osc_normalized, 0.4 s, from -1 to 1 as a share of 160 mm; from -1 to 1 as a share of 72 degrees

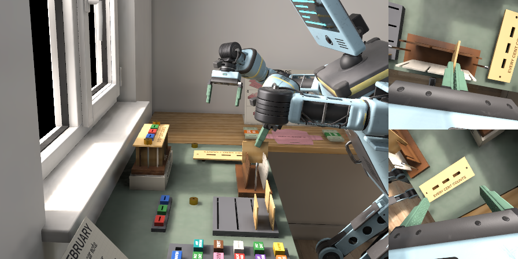R 537 -309 223, 12 34 -93, 95 -32 0, 110. L 412 -39 138, 38 0 -92, 0 -100 0, 3. Base. Camera 572 1526 634, 4 -96 -28, -100 -5 2

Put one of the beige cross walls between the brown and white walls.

[0.000, 0.000, 0.000, 0.000, 0.000, 0.000, -1.00, 0.002, 0.000, -0.063, 0.000, 0.000, 0.000, 1.00, 0.000, 0.000, 0.000]
